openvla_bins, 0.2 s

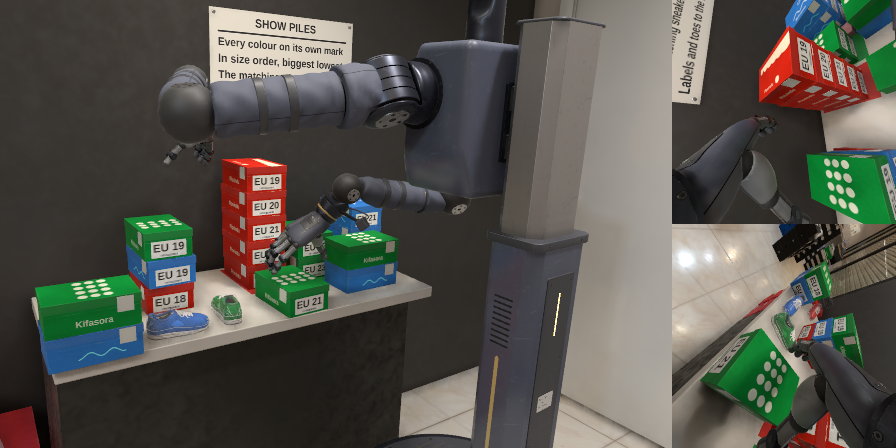R -90 99 1319, -21 79 58, -82 18 -54, 96, tips 15 -25 115, 21 119 116, 4 120 117, -13 120 113, -27 112 96. L -355 -141 1271, -52 80 31, -35 13 -93, 96, tips 15 25 116, 21 -119 116, 4 -119 118, -12 -120 114, -28 -116 93. Base. Camera 508, 4 -97 -23

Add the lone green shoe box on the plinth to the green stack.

116 131 131 129 131 126 253 128 128 128 128 128 128 128 128 128 128 128 128 128 128 128 106 149 107 129 104 125 255 128 128 128 128 128 128 128 128 128 128 128 128 128 128 128 128 128 128
